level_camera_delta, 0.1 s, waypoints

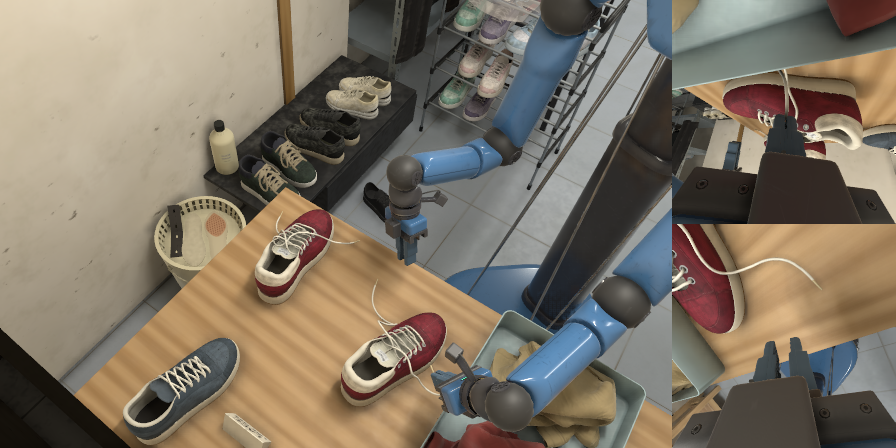R 185 1134 735, 11 94 -33, -52 34 79, 16. L 224 1101 426, -32 80 51, -88 -5 -46, 1. Base. Camera 2039, 1 81 59, 100 -2 0

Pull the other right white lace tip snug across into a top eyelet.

R524486497492539479500 L470512499515465503499 B500500500
